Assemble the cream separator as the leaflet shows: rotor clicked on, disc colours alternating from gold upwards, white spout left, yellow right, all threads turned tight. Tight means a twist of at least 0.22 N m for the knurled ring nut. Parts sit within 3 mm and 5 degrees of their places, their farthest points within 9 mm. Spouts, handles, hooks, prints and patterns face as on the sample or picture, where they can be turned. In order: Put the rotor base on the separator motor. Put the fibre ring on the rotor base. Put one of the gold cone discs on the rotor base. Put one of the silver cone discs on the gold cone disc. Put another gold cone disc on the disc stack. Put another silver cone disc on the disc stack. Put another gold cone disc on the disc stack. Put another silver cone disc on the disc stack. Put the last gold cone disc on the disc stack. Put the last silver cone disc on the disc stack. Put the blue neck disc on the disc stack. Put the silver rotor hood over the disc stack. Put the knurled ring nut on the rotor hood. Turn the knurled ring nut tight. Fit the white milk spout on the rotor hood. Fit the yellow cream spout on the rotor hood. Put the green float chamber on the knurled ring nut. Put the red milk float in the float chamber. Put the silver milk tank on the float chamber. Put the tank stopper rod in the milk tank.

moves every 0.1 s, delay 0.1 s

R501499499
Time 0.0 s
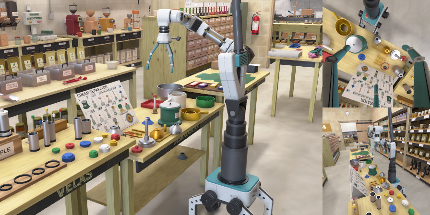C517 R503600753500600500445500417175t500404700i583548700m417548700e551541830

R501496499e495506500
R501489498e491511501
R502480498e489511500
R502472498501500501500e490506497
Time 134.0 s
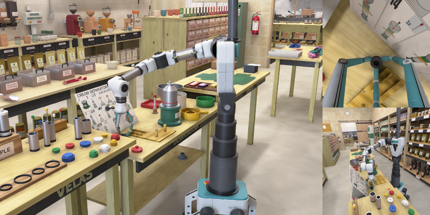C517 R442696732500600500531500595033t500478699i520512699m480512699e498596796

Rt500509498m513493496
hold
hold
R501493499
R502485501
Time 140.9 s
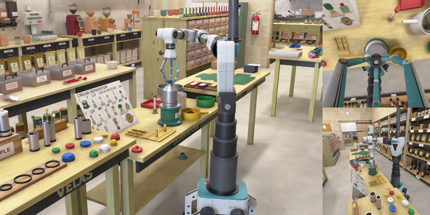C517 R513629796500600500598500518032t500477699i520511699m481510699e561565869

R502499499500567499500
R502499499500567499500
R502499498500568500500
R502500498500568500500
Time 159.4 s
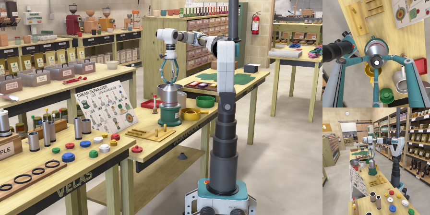C517 R513630796500600500469500595044t500472699i524514699m475514700e560569869

R501498498500435500500
R501499498500435500500
R501499498500435500500e505502502
R501499499500439500500
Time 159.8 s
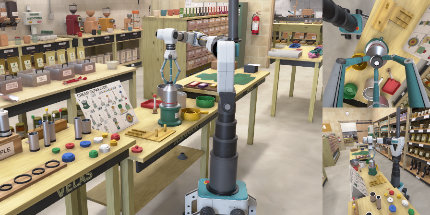C517 R513629796500600500411500546044t500472699i524514699m475514700e560570869

R501499499500457500500
R501499499500477500500
hold
hold
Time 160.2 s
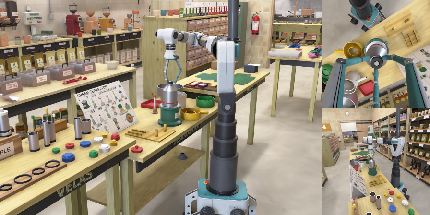C517 R513630796500600500400500500044t500472699i524514699m475514700e560570869

hold
R501499498500501500500t500501500i498499500m503498499
Rt500504500i496498500m505497499
R501499499500502500500
Rt500504500i496498500m504498500
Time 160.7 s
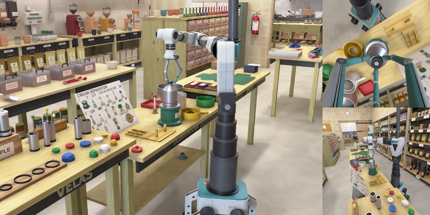C517 R513630796500600500400500500038t500475699i522512699m477513699e560570869

R501499499500502500500t500504500i500501500m500501500
R501499498500505500500t500501500i497499499m503499499
R501499498500524500500t500507498i488493496m512493496
R500499498500544500500t500514495i478488492m522487492e505496501
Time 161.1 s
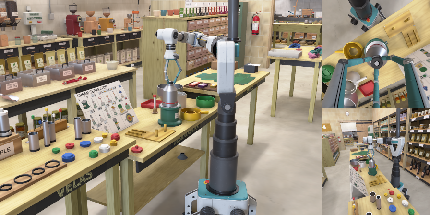C517 R513630796500600500400500503036t500478699i522512699m478513699e560570869

R501499499501560500500t500516494i476488491m523486491
R501498499501565500500i475489491m523486491
R501498499500567500500i474491491
R501498499500567500500t500517495i471490490m524483491
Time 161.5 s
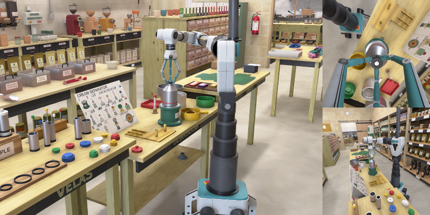C517 R513630796500600500426500567031t500480698i521509699m481513699e560569869

R501498500500567500500i470490490m525483490
R502498500500567500500i470490489e507496502
R502498500500567500500
R503498499500568500500
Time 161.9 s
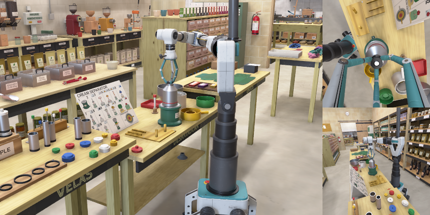C517 R513630796500600500486500599031t500480698i521509699m481512699e560569869

R503498499500568500500
R503498499500567500500t500518494i469491489m524483490
R503498499500567500500
R503498499500567499500e504497501
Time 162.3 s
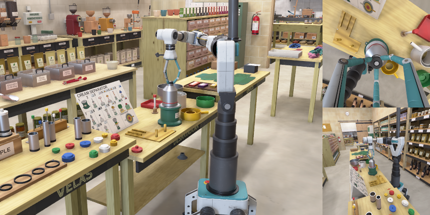C517 R512630796500600500562501578031t500479698i521509699m481512699e560569869

R503498499500567499500i470492489m525484490
R503498498500567499500
R504498498500567500500
R504498497500565500500
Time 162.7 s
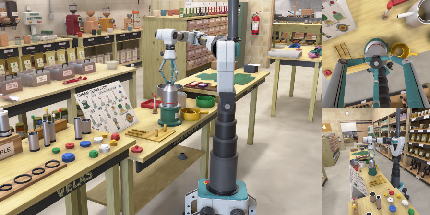C517 R512630796500600500600500510031t500479698i520509699m480511699e561568869

R503498497500555500500i470493490
R503498497500543500500
R503498497500534500500e505496501
R502498497500530500500
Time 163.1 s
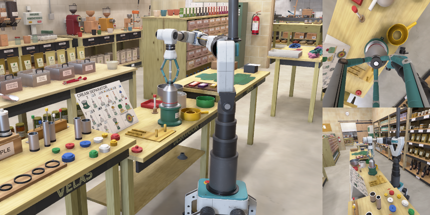C517 R513630796500600500581500441031t500479698i520510699m480511699e561568869

R502498497500529500500
R502498497500529500500
R502498497500529500500
R502498497500529499500
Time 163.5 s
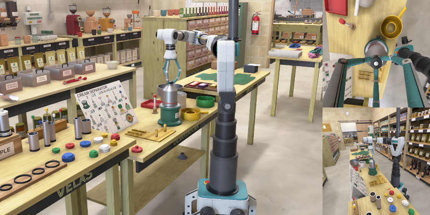C517 R513630796500600500559500419031t500479698i520509699m480511699e561567869

R502498497500529500500
R502498497500529500500
R502498497500529500500
R502498497500529500500i469495489m523481490
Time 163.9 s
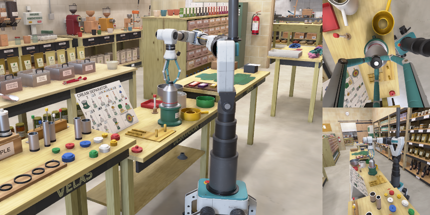C517 R513630796500600500528500404031t500479698i521508699m481513699e561567869

R502498497500529500500i467497489m521478490
R503498497500528500500
R503498497500520500500i466500489m519476490
hold
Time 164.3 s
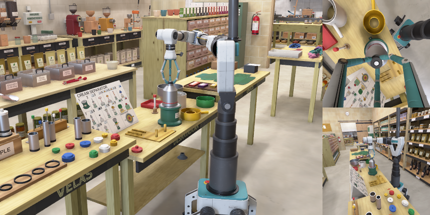C517 R513630796500600500495500400031t500479698i522505698m484515698e560568869

R502498497500505500500i466502490m517473490
hold
Ri465503489m517471489
Rt500514496i476496493m517484493
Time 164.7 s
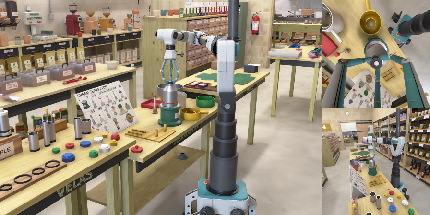C517 R513630796500600500486500401031t500479698i521505698m483515698e560568869

Rt500505499i491501498m505492498
R502496497t500499500i501500500m499500500
R503489497t500499500i501502500m498500500
R503481500t500499500i501502500m498501500
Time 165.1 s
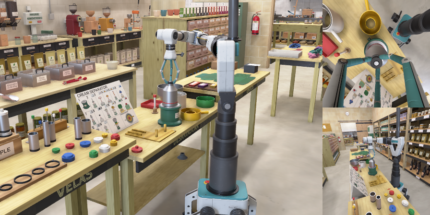C517 R513630796500600500485500401033t500477698i522505698m483516699e560568869

R504474510500501500500t500499500i502502500m499501500
R505473523500502500500t500495500i505504500m495502500
R509480542500503500500t500488501i509509501m489503501
R512489556500504500500t500483501i512512501m484505501
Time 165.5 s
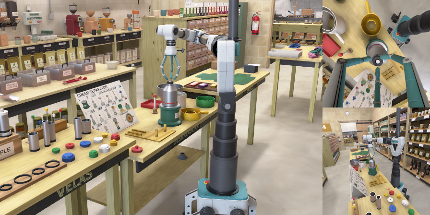C517 R514622801500600500483500401042t500473699i526509699m478518699e568566871

R514497565500505500500t500481501i514513501m483506501
R514502568501505500500t500482500i515511500m483508500
R514508567501505500500t500482500i516510500m484508500
R514513565501505499500t500483500i516510500m484509500e557508499
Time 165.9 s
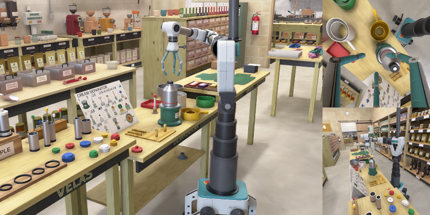C517 R518621823500600499478499402088t500449700i543524700m457526700e591568874

R513521563501505500500t500483500i515510500m484509500e552508497
R512526561501505500500t500483500i515509500m484509499e546508495
R512532559501505500500t500483500i515509500m485508499e540505494
R512537556501505500500t500483500i515509500m485508500e534505494
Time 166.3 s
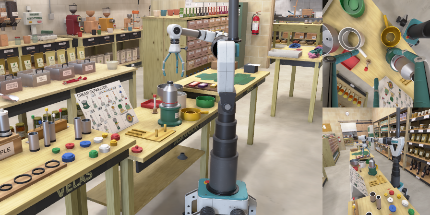C517 R521627843500600499473499404128t500429700i561535700m439536700e603570873

R512542554501505500500t500488500i511506500m489506500
R511544552501505500500
R511546550501505500500
R510546549501505501500
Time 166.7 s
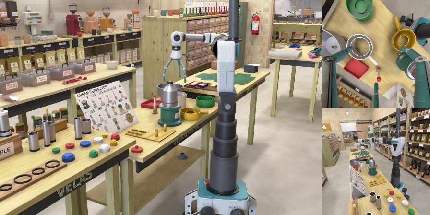C517 R525642863501600499467499406164t500411700i577544700m424544700e613571871

R510546545501504501500
R509545540501503501500
R506538526e499504501
R503529513
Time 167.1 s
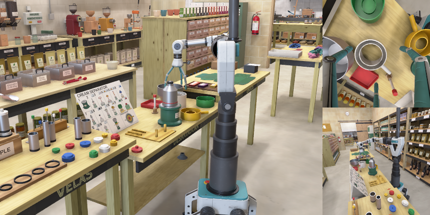C517 R528658879500600499462499407165t500411700i577544700m424544700e616571870

R501516503
hold
R501501498
hold
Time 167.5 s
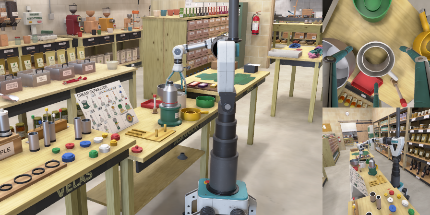C517 R529666883500600500462500408165t500411700i577544700m424544700e615572871

hold
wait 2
R498498499500499500500
R495498499500497500500
R495498500
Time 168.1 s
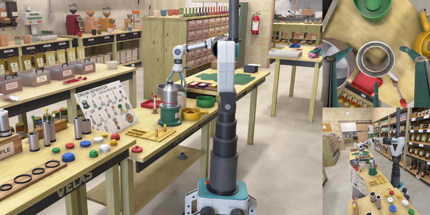C517 R528666883500600500463500407165t500411700i577544700m424544700e614572871

hold
hold
hold
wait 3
R501506498t500504500i496498500m504498500
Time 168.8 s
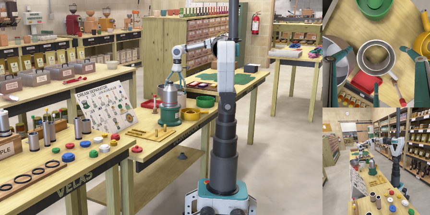C517 R527666883500600500464500407165t500411700i577544700m424544700e613572871

R501514498
R501523499t500504500m504498500
R500527499t500504500i497498500m504498500
R500523499t500504500i497498500m504498500
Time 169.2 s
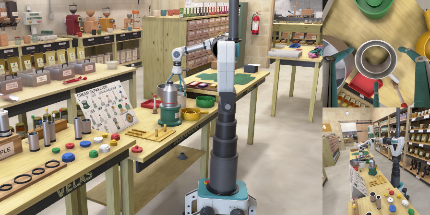C517 R527672883500600500464500407155t500416700i573542700m428542700e612572871

R501514499t500504500i497498500m504498500
R501505499t500504500i497498500m503498500
Rt500504500i497498500m504498500
Rt500504500i497498500m504498500
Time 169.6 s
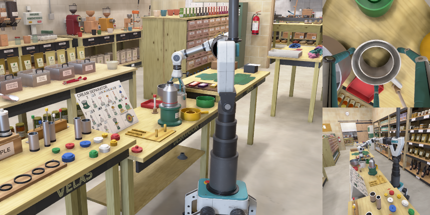C517 R527677883500600500464500407143t500422700i568539700m433539700e610572872

Rt500504500i497498500m504498500
Rt500504500i497498500m504497500
Rt500504500i497498500m504497500
Rt500498500i497499500m499500500
Rt500500499i500501500m500499500
Rt500507501i492496501m509494501
Rt500515501i483490501m519489501
Rt500520501i476486501m525486501
hold
Rt500518501m524485501
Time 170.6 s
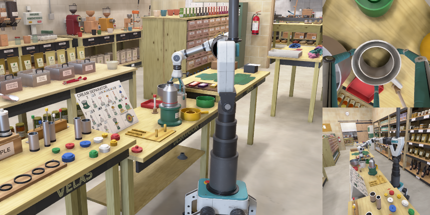C517 R527677883500600500464500407132t500428699i563536700m438537700e610572872

R501497499
R501491499
R500481498
R500464498500499500500
R500447498
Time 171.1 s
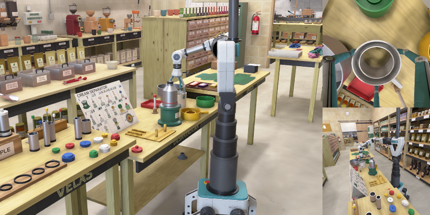C517 R527672883500600500465500406131t500428699i563537700m438537700e612572871

R501436498500498500500e513500497
R501431497500498500500e511501497
R500431494500498500500e504503499
R498431488500498500500
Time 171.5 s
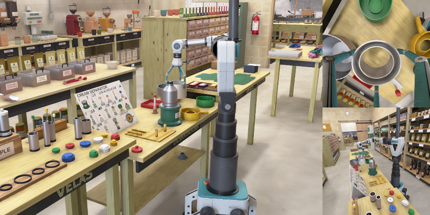C517 R527653883500600500466500406131t500428699i563537700m438537700e615571871

R497434479500498500500
R496438470500497499500i477487501m523483500
R495443461
R492448454500498500500
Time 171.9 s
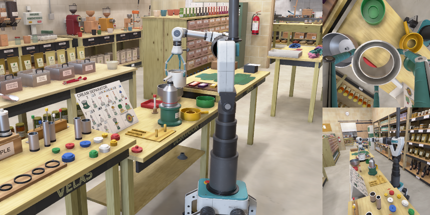C517 R526631876500600500469500405131t500428699i563537700m438536700e615571871

R491455448500498500500
R491460443500497500500
R491466440m523485501
R490469438499497500500
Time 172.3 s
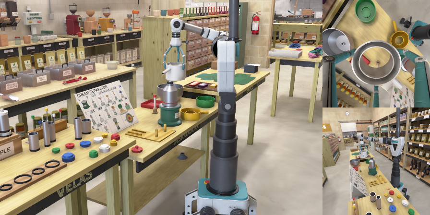C517 R522615855500600501472501404131t500428699i562537700m438536700e605569873

R490471437
R490472436499498500500
R490473436499498500500
R490474436499497500500
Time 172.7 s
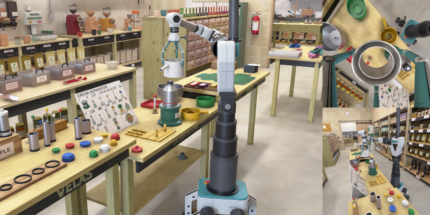C517 R519606836500600501474500403131t500428699i562537700m438536700e594567874

R490477435
R490483434500498500500e448484492
R490495434500498499500e450484491
R491508437500498500500
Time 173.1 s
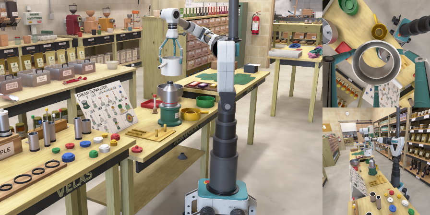C517 R515600814500600501476501403131t500428699i562537700m438536700e574563872

R493527448499497500500
R495543462
R498555478499498500500
R500557489499498500500
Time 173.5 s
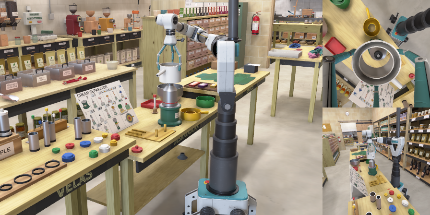C517 R512610797500600501479501402131t500428699i562537700m438536700e559561868

R501547496499498500500
R501533498
R501517499
hold
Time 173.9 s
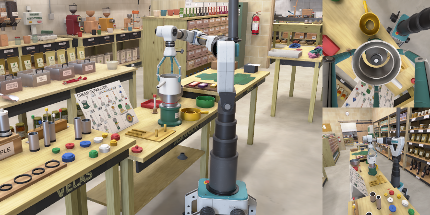C517 R512626796501600500481500402131t500428699i562537700m438536700e559567869

R501500499500499501500
hold
hold
hold
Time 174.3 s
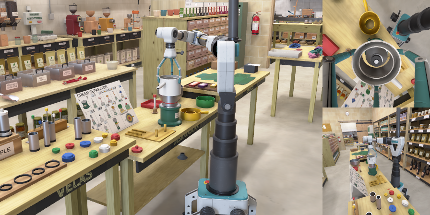C517 R512627796500600500482500402131t500428699i562537700m438536700e560568869

hold
R501504498500501500500
R502512499
R502526499
R502537499
R501542499e509511503
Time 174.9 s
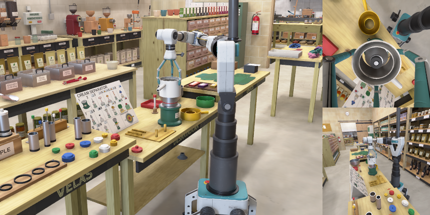C517 R513631796500600500481500402131t500428699i562537700m438536700e560569869

R501539498e507509502
R501528498
R501517498
R501507499
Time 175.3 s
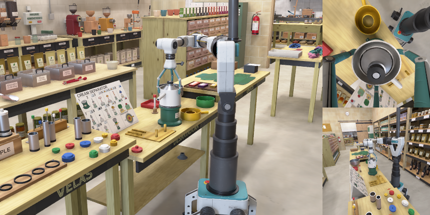C517 R513645796500600500481500402131t500428699i562537700m438536700e561573870

hold
Rm525485501
hold
hold
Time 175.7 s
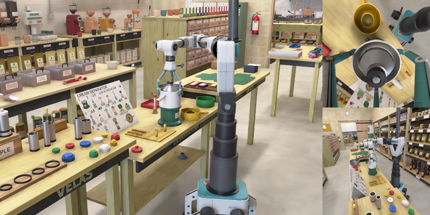C517 R513647796500600500481500402133t500427699i563537700m438537699e561573870

Rt500508501i489493501m512492501
Rt500499500i499500500m500499500
R501498499i501501500m499500500
R501496499t500499500i501501500m499501500
R501489499t500499500i502501500m499501500
R501479498t500498500i502501500m498501500
R501463498t500491500i507504500m493504500
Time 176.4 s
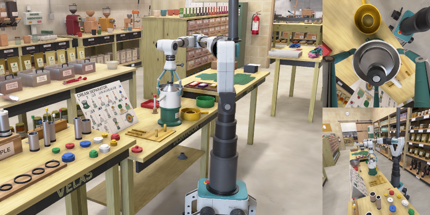C517 R513646796500600500481500402137t500425699i565538700m436538699e561573870

R503450500500501500500t500487500i512506500m488506500
R513446507500503500500t500489500m489505500
R526450516500505500500m494503500
R541461525500508500500
